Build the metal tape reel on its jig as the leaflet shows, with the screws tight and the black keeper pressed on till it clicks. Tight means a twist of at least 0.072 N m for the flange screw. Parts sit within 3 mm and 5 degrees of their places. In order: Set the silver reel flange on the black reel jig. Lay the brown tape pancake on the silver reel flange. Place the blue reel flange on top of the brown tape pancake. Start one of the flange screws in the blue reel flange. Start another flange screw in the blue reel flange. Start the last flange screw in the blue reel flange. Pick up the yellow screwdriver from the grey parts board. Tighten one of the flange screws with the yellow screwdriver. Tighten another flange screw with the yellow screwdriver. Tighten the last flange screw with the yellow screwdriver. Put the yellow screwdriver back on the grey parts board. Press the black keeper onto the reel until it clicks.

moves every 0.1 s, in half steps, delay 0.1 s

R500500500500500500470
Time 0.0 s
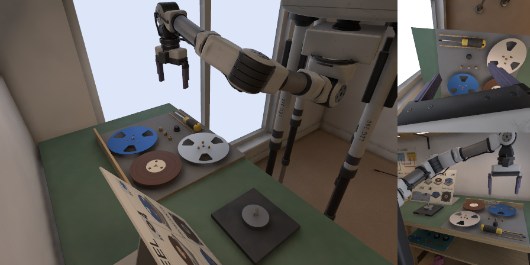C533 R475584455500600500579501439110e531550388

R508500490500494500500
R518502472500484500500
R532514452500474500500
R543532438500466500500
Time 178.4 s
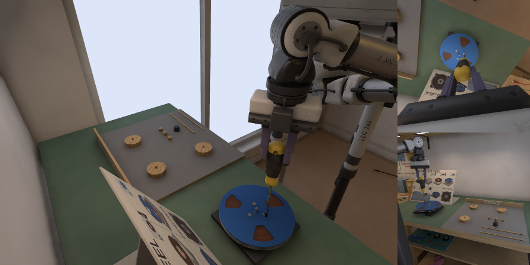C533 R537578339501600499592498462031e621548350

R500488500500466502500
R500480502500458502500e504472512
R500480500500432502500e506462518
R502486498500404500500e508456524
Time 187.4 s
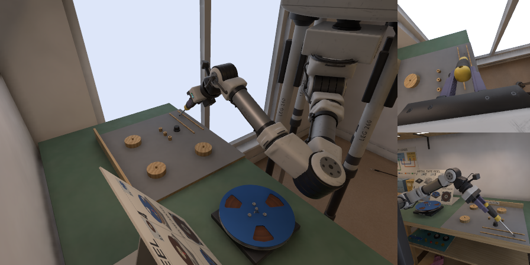C533 R494603450459567562583500556032e571603351

R514560478
R512562482
R510562486
R508554490
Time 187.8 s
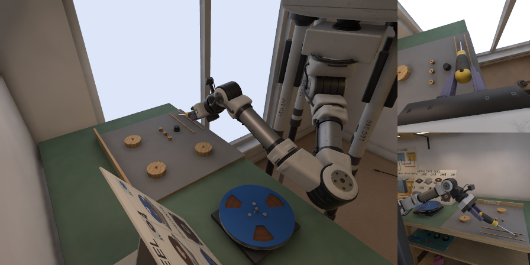C533 R497615445458566562583500556031e581612351

R504546494
R502538498
R502534498
R502520498
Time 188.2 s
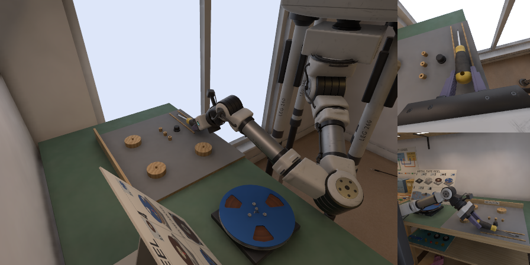C533 R498625444458567562583500556032e586618352

hold
hold
hold
R498502498500500498513
hold
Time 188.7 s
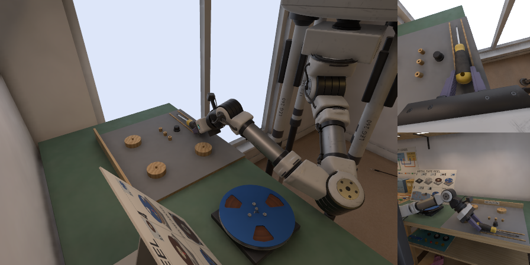C533 R498628444458567562583500556031e587619352

R500500498500500500500
hold
hold
hold
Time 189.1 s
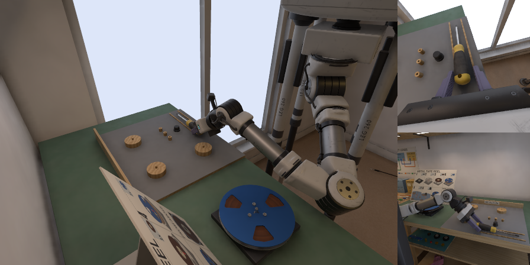C533 R498628444458567562583500556044e587619352

hold
hold
R498498498
R502480494
R504460490
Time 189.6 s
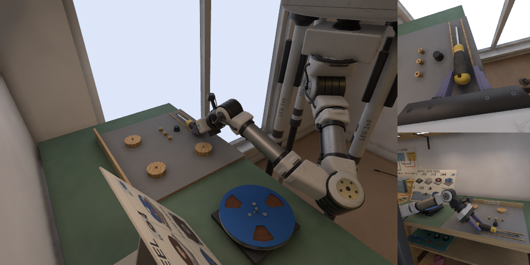C533 R498628444458567562583500556044e587619352

R504448490498500498500
R500446494494500494500
R478450502476500484500
R450456510456500472500
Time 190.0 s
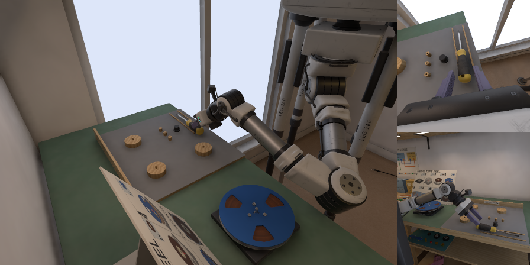C533 R499618442459569560583500556044e584612350

R424476521436502457500e307324554
R412496525427500449500
R420514525430500453500
R438524517442500463500
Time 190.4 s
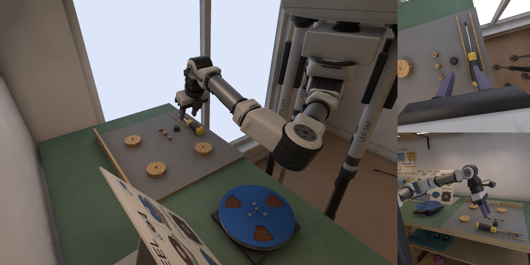C533 R485613445483595528583499555044e549580360

R464536508464500478500
R484538502
R496530498
hold
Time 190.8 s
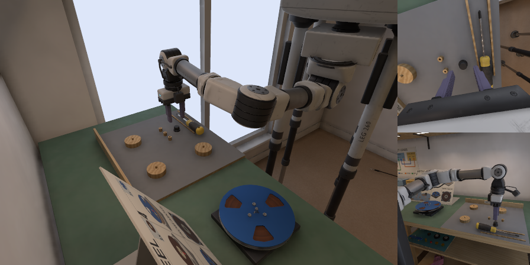C533 R476619448501600500583499556044e533569378

hold
hold
hold
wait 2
R500514500500500500492
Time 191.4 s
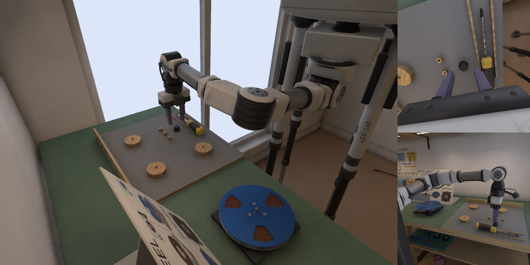C533 R476620448500600500583500556044e533570378

R500526500
R500530500
R500526498
R500522498
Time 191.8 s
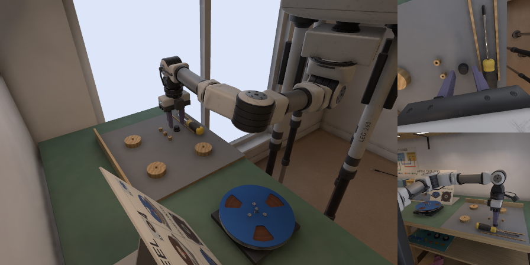C533 R476625448500600500583500556036e533572378

R500518500
R500512500
hold
hold
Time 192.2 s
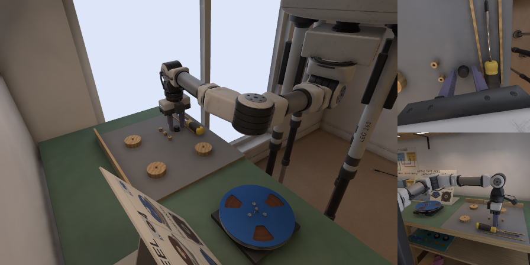C533 R476628448500600500583500556036e533574377

hold
R500500500500500500464
hold
hold
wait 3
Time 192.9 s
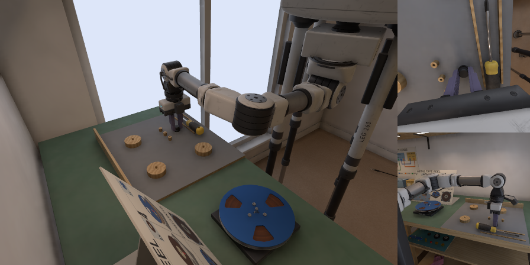C533 R476628448500600500583500556021e533574377

hold
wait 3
R500478498
R504456492
R516438468
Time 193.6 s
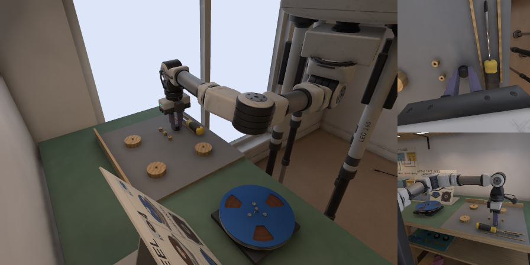C533 R476626448500600500583500556021e533573377

R531432444
R541430424
R545436414
R549450406
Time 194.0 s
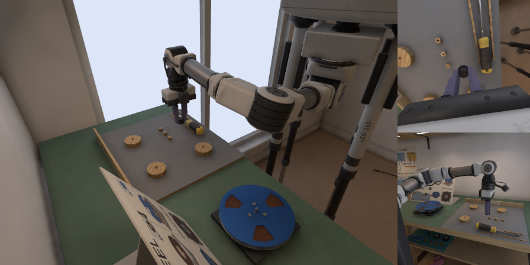C533 R483612436499600501583500556021e541567370

R555466401e591468439
R557484397e599472441
R557494395
R557500393
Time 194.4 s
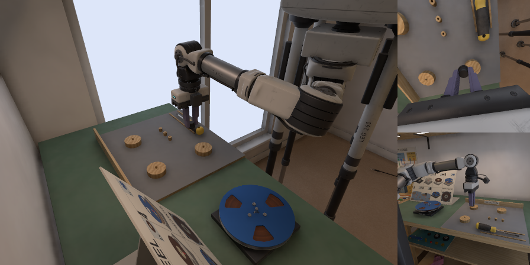C533 R494606415499600501583500556021e558561357

R557502393
R557500395e604496465
R557500395e608482475
R557500395e600488483
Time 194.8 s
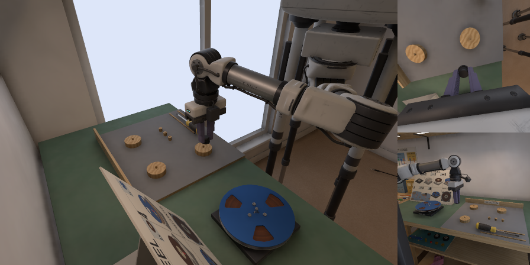C533 R505606393500600501583500556021e579563348

R557500395
R555500393
R555500395e586496499
R555502399e582480507
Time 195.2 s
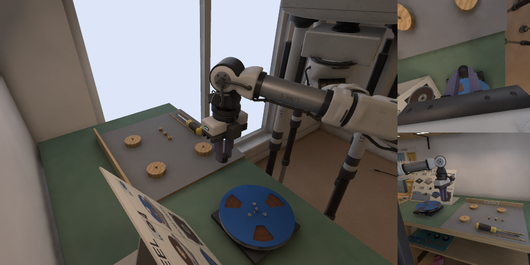C533 R518606368500600501583500556021e604562344

R553502403
R549506408
R545510414
R539512426
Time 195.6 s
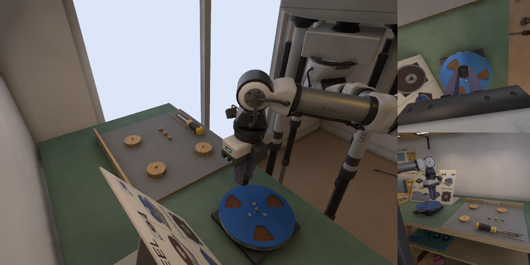C533 R528607351500600501583500556021e615562345

R533516440
R518526464
R506532486
R500522500
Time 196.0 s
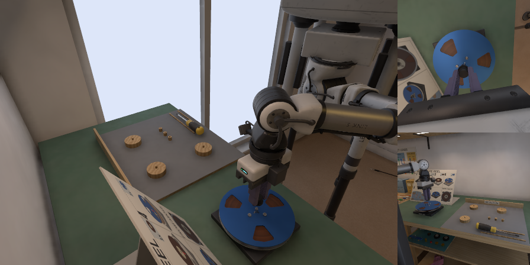C533 R533611341500600500583500556021e622565345

hold
hold
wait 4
R502510500
R502520500
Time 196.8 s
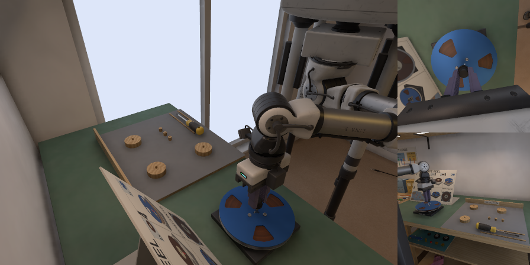C533 R533613341500600500583500556021e622566345

R502524500
R500522500
R500522500
R500520500
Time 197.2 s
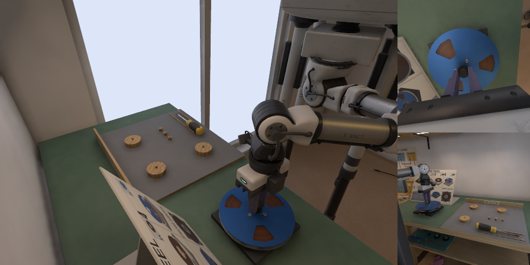C533 R533618341500600500583500556021e623569345

R500518500
R500518500
hold
hold
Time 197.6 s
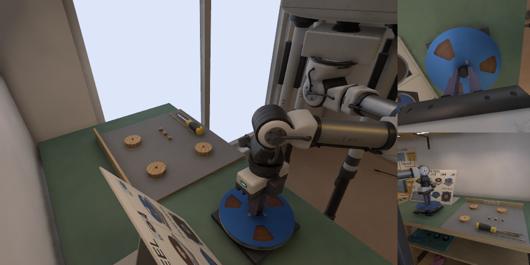C533 R534619341500600500583500556021e623569345

R500512500
R500506500
R498502500
R498496500
hold
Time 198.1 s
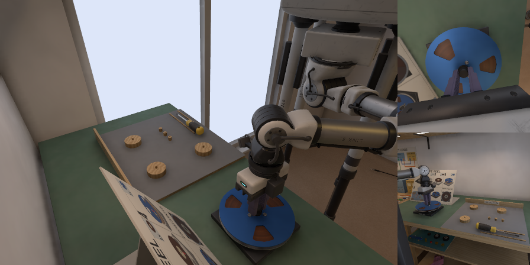C533 R533619341500600500583500556021e623569345

hold
R500496500500500500519
hold
hold
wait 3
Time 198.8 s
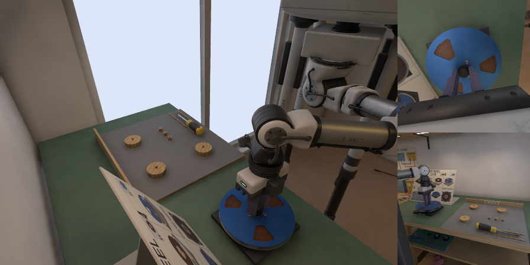C533 R533619341500600500583500556032e623569345

R500498500
R500480500
R500458500
R500434500
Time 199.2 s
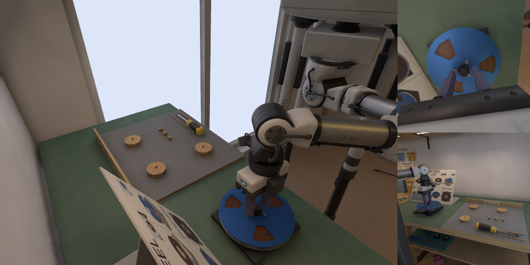C533 R533617341500600500583500556040e623568345

R500418500
R500406498
R500406500
R500420500
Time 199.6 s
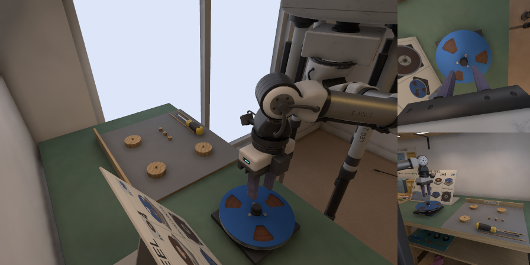C533 R533601341500600500583500556040e622560346

R500444500
R500470500
hold
hold
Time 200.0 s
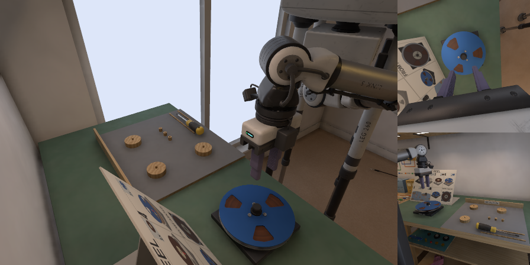C533 R533588341500600500583500556040e620554348

hold
hold
hold
hold
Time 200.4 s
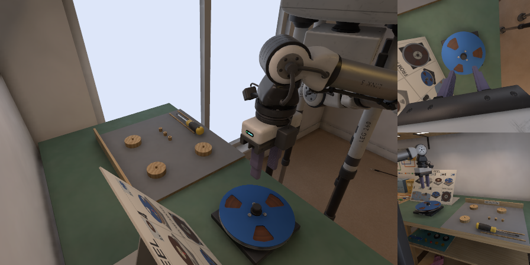C533 R533588341500600500583500556040e620554348

hold
hold
hold
hold
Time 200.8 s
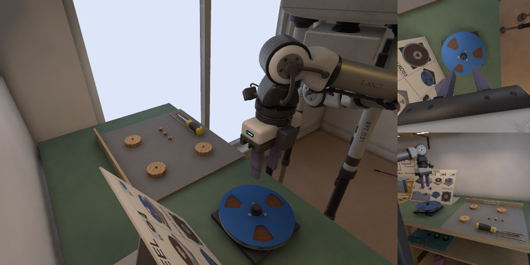C533 R533588341500600500583500556040e620554348

done
